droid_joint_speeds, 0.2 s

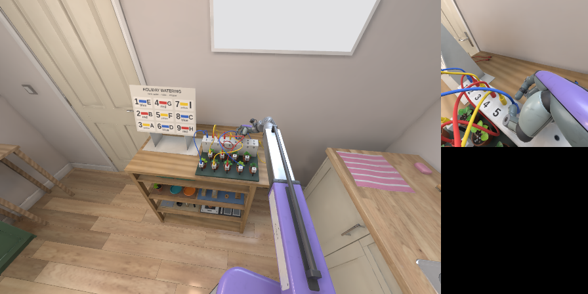R joints -12 90 303 50 -72 -8, 815 346 1053, -46 58 -68, 85 52 -14, 0, tips 20 35 104, 18 65 104, 7 33 70, -7 29 64, -16 31 55. Torso joints 700. Base. Head 18 43. Camera 36 198 1686, 70 23 -68, 31 -95 0

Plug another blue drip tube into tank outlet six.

[0.00, 0.00, -0.001, 0.00, 0.00, 0.00, 0.99, -0.005, -0.006, -0.001, 0.000, -0.008, 0.000, 0.000, 0.010, 0.037, -0.005, 0.005, 0.025, -0.003, 0.002, 0.030, 0.000, 0.000, 0.000, 0.00, 0.00, 0.00]
